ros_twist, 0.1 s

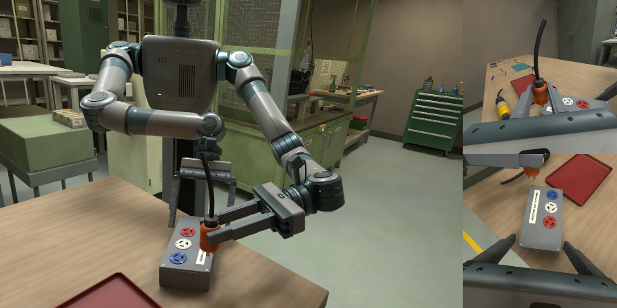R 666 206 36, 55 1 -84, 1 -100 0, 128. L 824 251 136, 43 -88 -20, -90 -44 0, 37. Camera 1282 303 451, -94 -5 -33, -8 99 8

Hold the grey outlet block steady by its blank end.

right_twist: {linear: {x: 0.010, y: -0.004, z: -0.006}, angular: {x: 0.00, y: 0.00, z: 0.00}}
right_gripper: {position: 0.128}
left_twist: {linear: {x: 0.000, y: 0.000, z: 0.000}, angular: {x: 0.00, y: 0.00, z: 0.00}}
left_gripper: {position: 0.027}
